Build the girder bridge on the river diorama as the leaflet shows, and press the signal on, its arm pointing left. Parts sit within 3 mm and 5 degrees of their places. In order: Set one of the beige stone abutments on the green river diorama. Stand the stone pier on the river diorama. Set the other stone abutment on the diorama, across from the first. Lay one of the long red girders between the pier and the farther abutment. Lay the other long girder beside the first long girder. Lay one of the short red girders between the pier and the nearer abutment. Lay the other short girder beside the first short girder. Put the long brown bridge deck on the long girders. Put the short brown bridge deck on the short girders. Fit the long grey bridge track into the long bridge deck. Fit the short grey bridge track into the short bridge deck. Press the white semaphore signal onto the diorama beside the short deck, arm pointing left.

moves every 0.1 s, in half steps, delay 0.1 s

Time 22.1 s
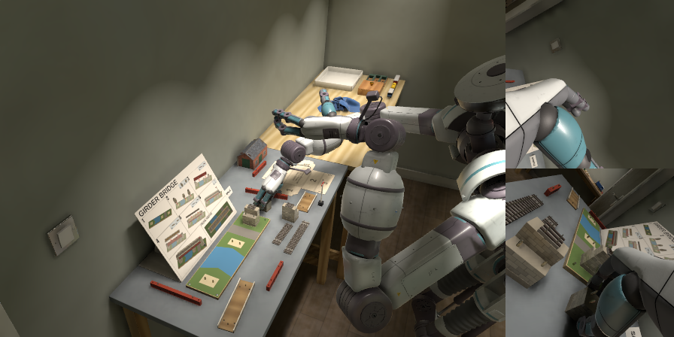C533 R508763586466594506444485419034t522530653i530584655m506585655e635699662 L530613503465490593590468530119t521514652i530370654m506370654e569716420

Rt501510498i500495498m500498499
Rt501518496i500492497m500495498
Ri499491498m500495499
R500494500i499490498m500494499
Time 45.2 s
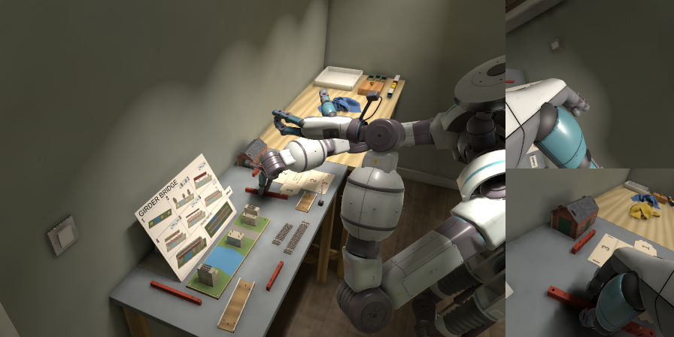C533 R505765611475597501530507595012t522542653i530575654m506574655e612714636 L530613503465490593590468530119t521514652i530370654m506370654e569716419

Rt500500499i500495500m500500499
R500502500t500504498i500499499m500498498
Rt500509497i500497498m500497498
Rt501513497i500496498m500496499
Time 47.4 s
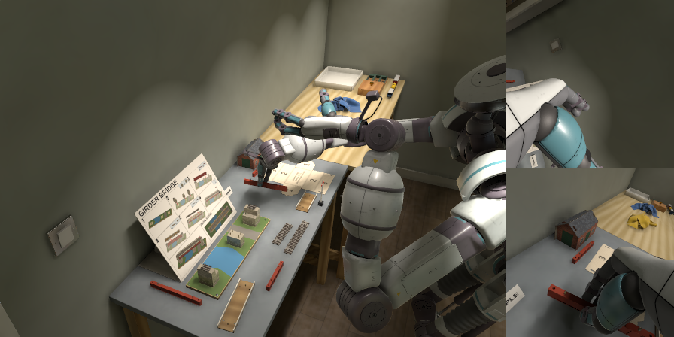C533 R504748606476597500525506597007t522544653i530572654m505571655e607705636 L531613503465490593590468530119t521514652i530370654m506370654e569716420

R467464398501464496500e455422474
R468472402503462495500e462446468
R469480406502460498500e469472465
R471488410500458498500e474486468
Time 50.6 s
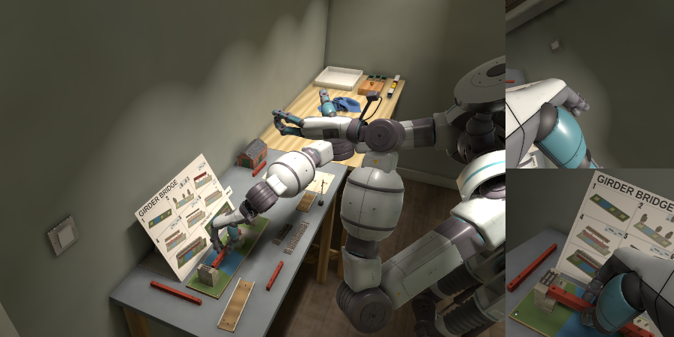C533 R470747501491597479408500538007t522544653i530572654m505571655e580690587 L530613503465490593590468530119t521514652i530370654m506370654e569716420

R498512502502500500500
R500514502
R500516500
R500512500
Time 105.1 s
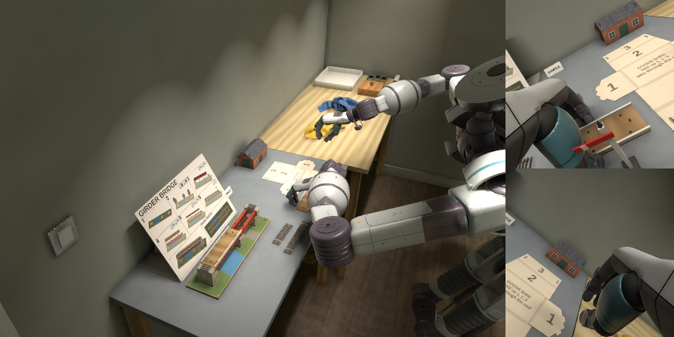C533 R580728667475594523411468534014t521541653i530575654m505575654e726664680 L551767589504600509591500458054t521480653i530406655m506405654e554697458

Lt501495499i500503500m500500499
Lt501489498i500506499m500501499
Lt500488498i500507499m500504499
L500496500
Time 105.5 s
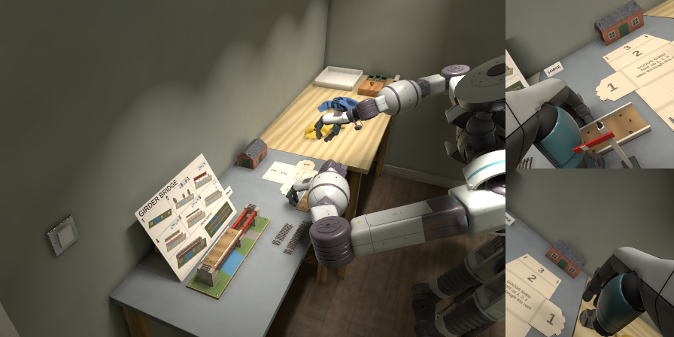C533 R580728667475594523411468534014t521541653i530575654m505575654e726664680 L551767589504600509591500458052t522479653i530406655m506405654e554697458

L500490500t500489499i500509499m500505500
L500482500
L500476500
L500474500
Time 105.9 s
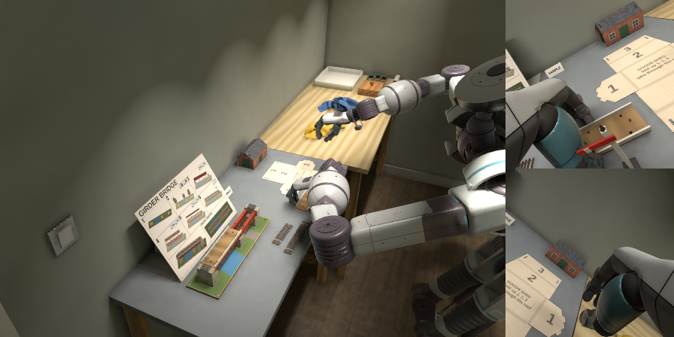C533 R580728667475594523411468534014t521541653i530575654m505575654e726664680 L551765589504600509591500458051t521478653i530407655m506406654e553697458

L500474500
L500480500
hold
hold
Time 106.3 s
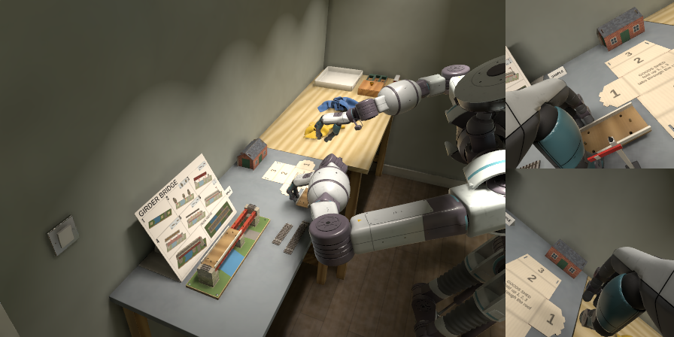C533 R580728667475594523412468534014t521541653i530575654m505575654e726664680 L551760589504600509591500458051t521479653i530407655m506406654e553695458

hold
L495486497e495486497
L486470490e494476487
L465454474e494466469
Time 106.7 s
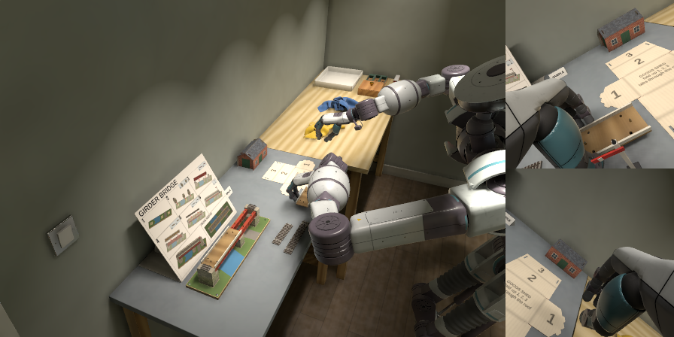C533 R580728667475594523411468534014t521541653i530575654m505575654e726664680 L550758588504600509591500458051t521479653i530407655m506406654e553694458

L445452457e497464450
L425452443e498462435
L418460438e502466431
L411466435e506472430
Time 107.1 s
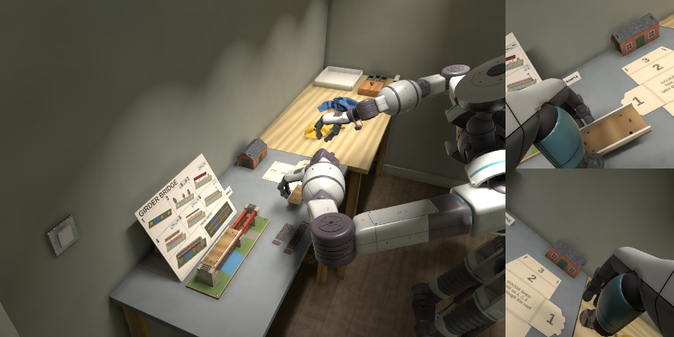C533 R580728667475594522411468534014t521541653i530575654m505575654e726664680 L539749579504600509591500457051t521479653i530407655m506406654e552687449

L411470435e509474435
L411476433e509476439
L411476433500498502500e510478443
L411482433e511482447
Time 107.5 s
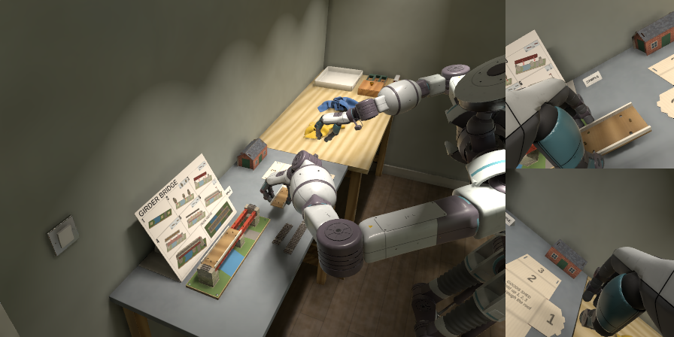C533 R580728667475594522412468534014t521541653i530575654m505575654e726663680 L520743566504600509590500457051t521479653i530407655m506406654e553681436

L409484433e512484453
L409488433e511486457
L409490433e511488461
L415496436500500502500e510494468
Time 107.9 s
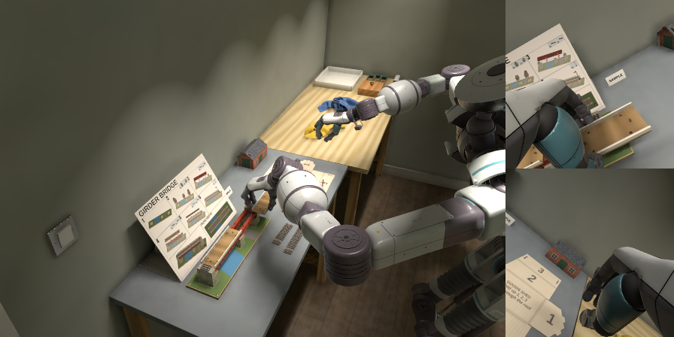C533 R580728667475594523411468534014t521541653i530575654m505575654e726663680 L502740553504600509591500458051t521479653i530407655m506406654e555677426

L420496441e509494474
L434504451
L448508461
L465512474
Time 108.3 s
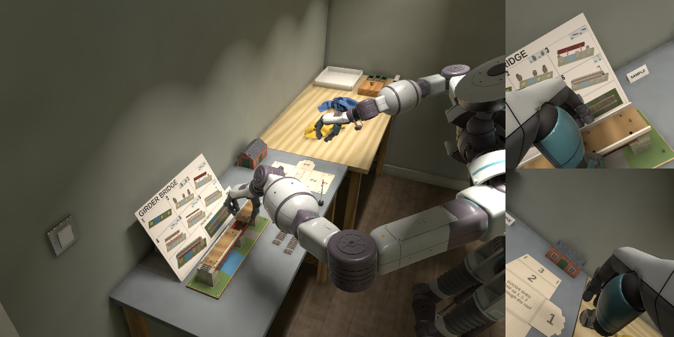C533 R580728667475594523411468534014t521541653i530575654m505575654e726663680 L487740541503600509591501458051t521479653i530407655m506406654e557676420

L476516482
L488510492
L495504497
hold
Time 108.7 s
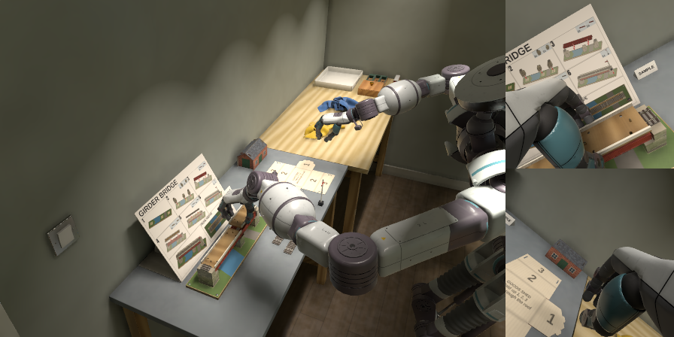C533 R580728667475594523411468534014t521541653i530575654m505575654e726663680 L482743538503600509591501458051t521479653i530407655m506406654e558678419

hold
L500504502498500500500
L500510502498498498500
L500514500
L500514500
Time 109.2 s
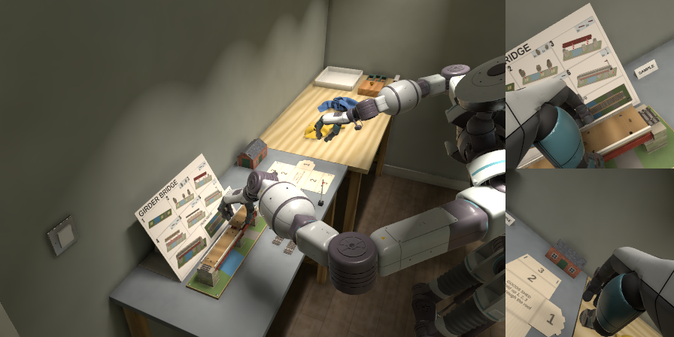C533 R580728667475594523412468534014t521541653i530575654m505575654e726663680 L482744538503600508591500458051t521479653i530407655m506406654e557678420

L500512500
L500510500
L500512498
L500514500
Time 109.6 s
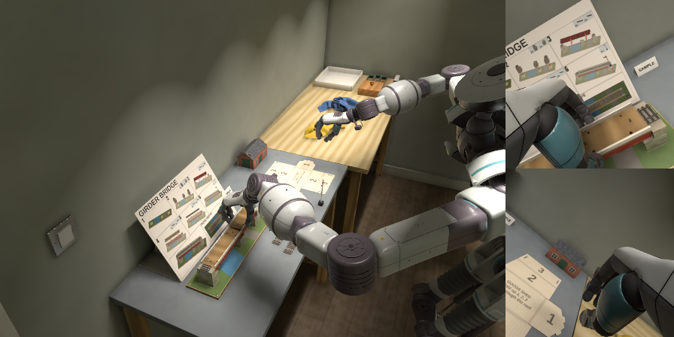C533 R580728667475594523411468534014t521541653i530575654m505575654e726663680 L482746538504600508591500459051t521479653i530407655m506406654e557679420

L500510500t502488499i500507499m500504499
L500504500
hold
hold
Lt501494499i500504499m500502499
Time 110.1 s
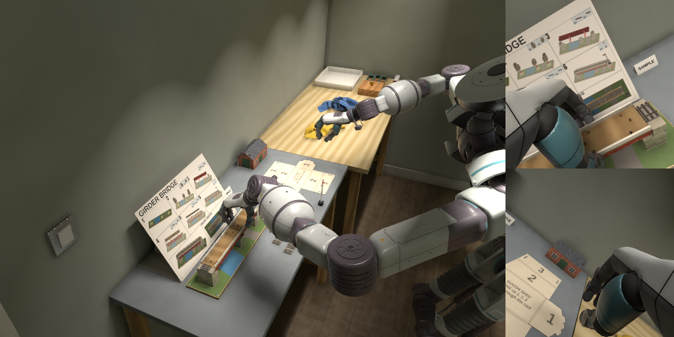C533 R580728667475594523412468534014t521541653i530575654m505575654e726663680 L482748538503600508591500459051t521478653i530407655m506406654e557680420

Lt499500500i500501500m500500501
L500502500t500501500i500499500m500499500
L500500500
Lt500501500i500499500m500499500
L500496500t500501500i500499500m500498500
L500484500t500505500i500494500m500495500
L500472500t500506500i500493500m500494500e498480498
L500464500t500504500i500495500
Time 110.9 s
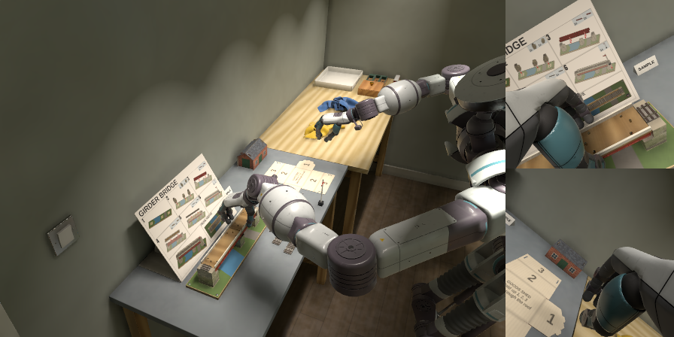C533 R580728667475594523411468534014t521541653i530575654m505575654e726663680 L482746538504600508591500459060t521483653i530402655m506402655e557680420

L500468500
L500480500
hold
hold
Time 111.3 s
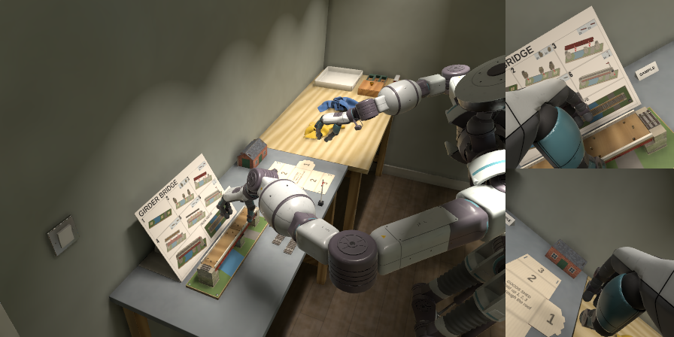C533 R580728667475594523412468534014t521541653i530575654m505575654e726663680 L482741538503600508591500459066t521486653i530399655m506399655e557676420

hold
Li499498500m500501500
Lt500507501i498491501m500514494
Lt500517501i495481501m501536475
Lt500524499i493480499m502543452
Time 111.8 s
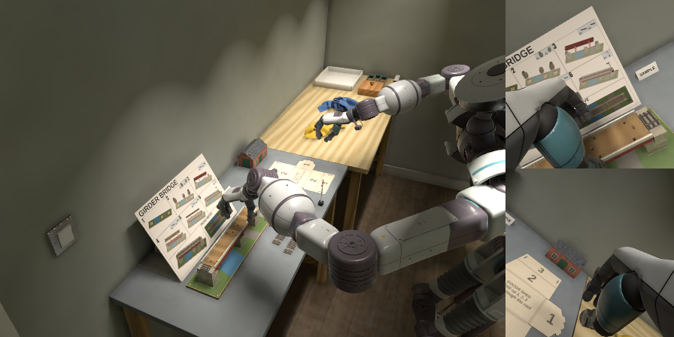C533 R580728667475594523411468534014t521541653i530575654m505575654e726663680 L482741538504600508591500459068t521489654i529393655m506407651e557676420

Lt501521498i494481497m502530448
Lt500512497m502512469
Lm501504488
Lm500500494
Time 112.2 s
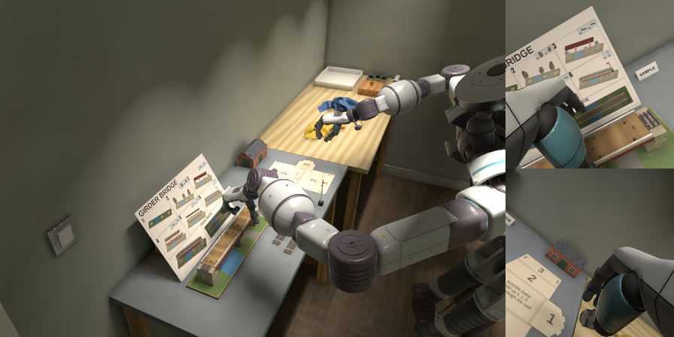C533 R580728667475594523411468534014t521541653i530575654m505575654e726663680 L482741538504600508591500459084t521512652i522371653m508446598e557676420

Lt500501500
hold
hold
hold
hold
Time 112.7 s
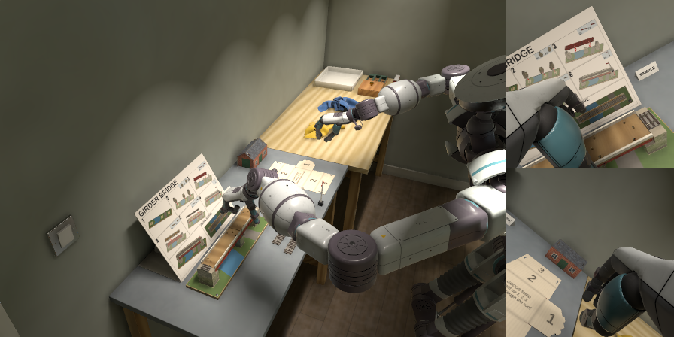C533 R580728667475594523411468534014t521541653i530575654m505575654e726663680 L482741538504600508591500459085t521514652i522371653m508445593e557676420

hold
L502496502t500492502i499503501
L506492501t500489502i499506502
L512490500t500487501i499509501
L520492498t500488500i500510501
L529496501t500490500i500510500
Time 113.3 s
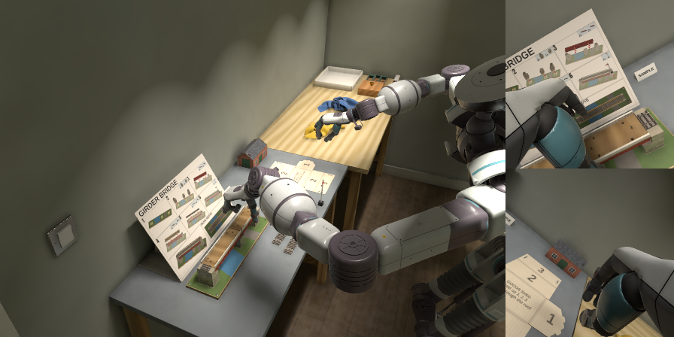C533 R580728667475594523411468534014t521541653i530575654m505575654e726663680 L484739538503600508591500459068t521501654i521380655m508445593e557676419

L537500503500500502500t500490500i500510500
L545506504501500506500t500491499i500510500e507502482
L553510503500500512500t500490493i500510496e510504476
L553512501501500516500t502489486i501510491e513508471
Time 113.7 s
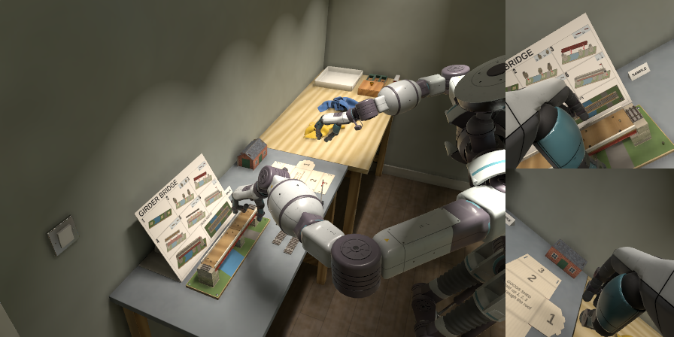C533 R580728667475594522411468534014t521541653i530575654m505575654e726663680 L491739539501600508591502459052t521491653i521391655m508445593e559676416

L551514501501500518500t502490483i502510486
L547514502504500520500i503509484
L545516502504502520500t501494492i503509489
L545516502504502520500t501492497i502509495
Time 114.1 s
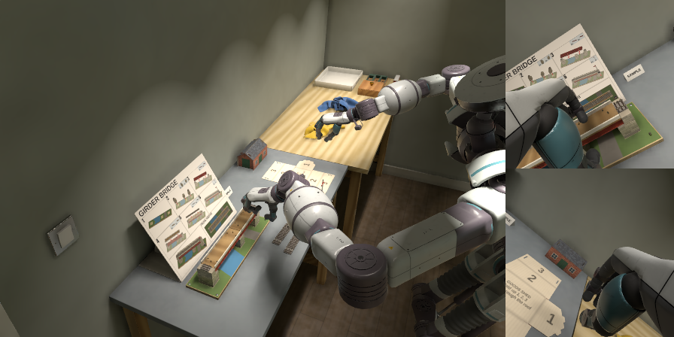C533 R580728667475594522411468534014t521541653i530575654m505575654e726664680 L501742539487599510590516459031t524477636i524407638m508445593e561679411

L545516502504500520500t500490498i501510499
L549520501506500519500t500492500i501511500e515532483
L553522503505502517500t500495500i501505500e515530483
L555524502501502508500t500495500i500504500e510522490
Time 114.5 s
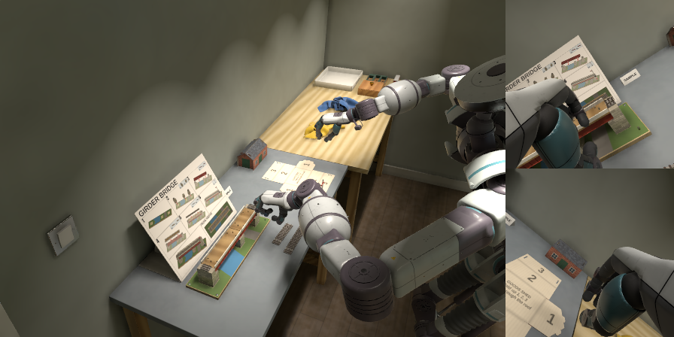C533 R580728667475594522411468534014t521541653i530575654m505575654e726664680 L510745539473595514586530459014t524467634i526419635m508445593e564686407

L553524503497502494500t500504499e504512497
L547522504495502485500t500502499i500505499m500500498e497500505
L543522504492502481500t500501500i500501500m501500500e494494509
L540522505491502481500t500497500m500500501e490492514
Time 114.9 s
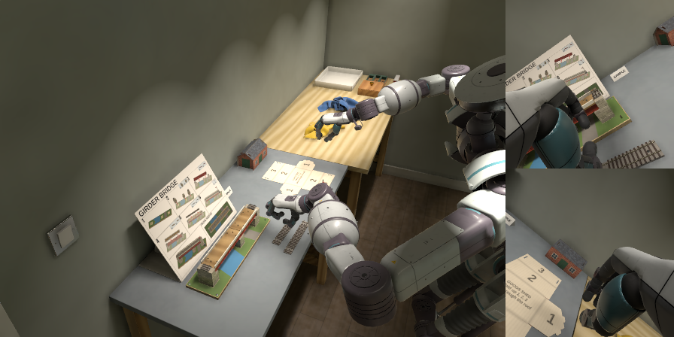C533 R580728667475594523411468534014t521541653i530575654m505575654e726664680 L521750540477596512587526458013t524468633i526423635m508445592e565689406

L540522505490502479500t500496500
L543526504488502480500t500499500i500500499
L543524504489502484500t501498499i501503498m500500498
L541528503492502487500t500498500i500499500m501500500
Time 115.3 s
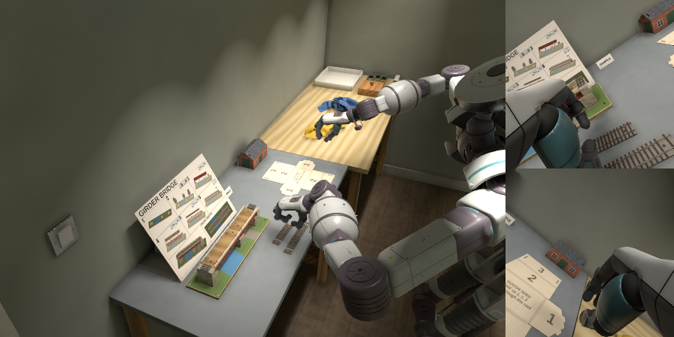C533 R580728667475594523411468534014t521541653i530575654m505575654e726664680 L530754540490599506589512455010t524464633i526422635m508445593e564688409

L539528503494502491500i500501500m500500499
L531528503495500495500t500496499i500503499m500500497e496508511
L525526502t500499500i500499500m500500501e497508509
L514522501i500498501
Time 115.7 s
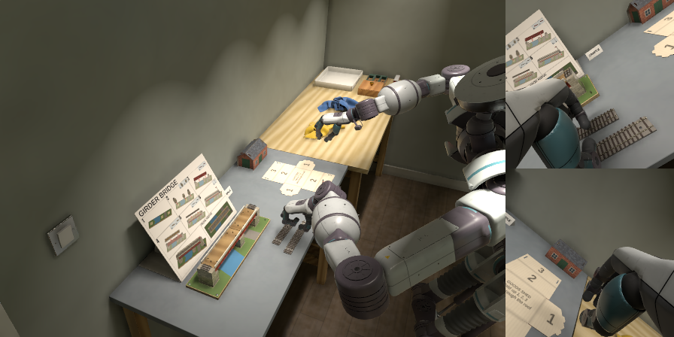C533 R580728667475594523411468534014t521541653i530575654m505575654e726664680 L537759541495600502589505454007t524462633i526423634m508445591e563690412

L508516501m500500502
Lm500500501
hold
hold
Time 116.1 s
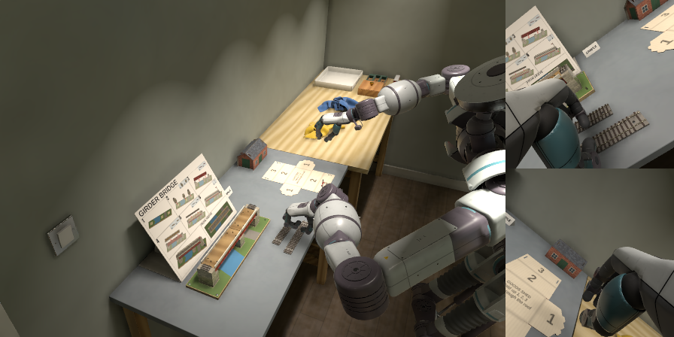C533 R580728667475594523411468534014t521541653i530575654m505575654e726664680 L539763541495600501589505454008t524462633i526422635m509446593e563692413

L498512500
L498524500
L500532498
L500532498500502500500
L500528500
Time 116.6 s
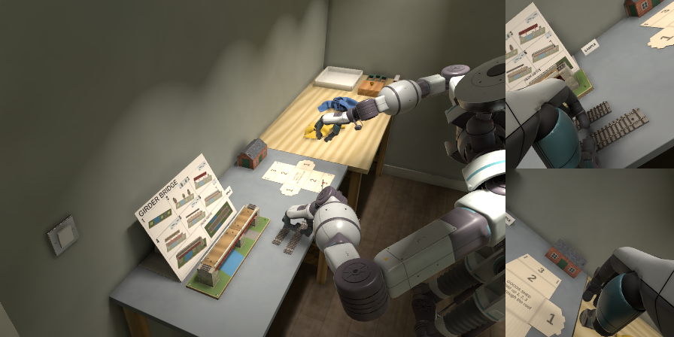C533 R580728667475594523411468534014t521541653i530575654m505575654e726664680 L539766541495600501589505455008t524462633i526422635m509446593e563694413

L500522500e500506502
hold
L500504500
hold
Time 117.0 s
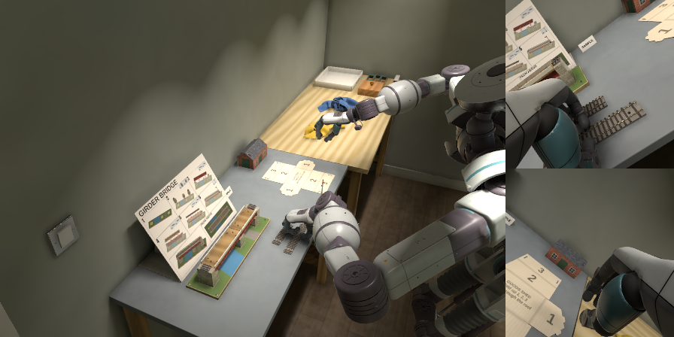C533 R580728667475594523411468534014t521541653i530575654m505575654e726664680 L539771541495600501589505454007t524462633i527422635m509446593e564695413

hold
Lt500497501i500503501
Lt500495500i500505500
hold
Lt500501500i500505500
Lt500500499i500501499m500500499
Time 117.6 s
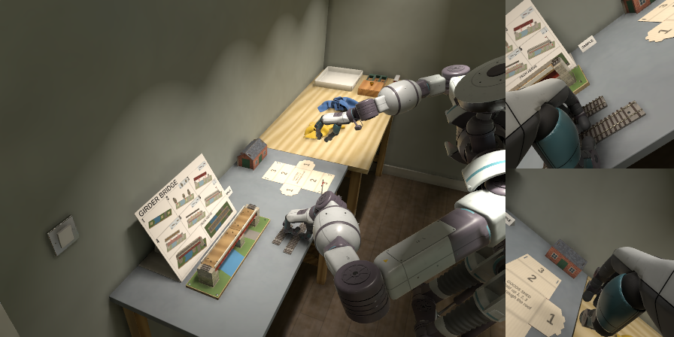C533 R580728667475594523412468534014t521541653i530575654m505575654e726664680 L539771541495600501589505454004t524460633i527426635m509446593e564695413

L500504500t501497498i501504498m500500497
Lt501493497i501505497m500501496
Li501506497m500500496
Lt501492497i501507497m500500496
L500500500m500500496
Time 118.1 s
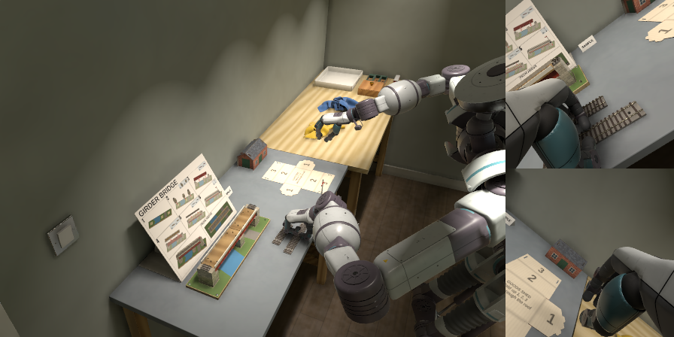C533 R580728667475594523411468534014t521541653i530575654m505575654e726664680 L539771541495600501589505454004t524460633i527426635m509446589e564696413

L500498500m500500496
L500496500m500500496
L500492500
L500486500m500500496
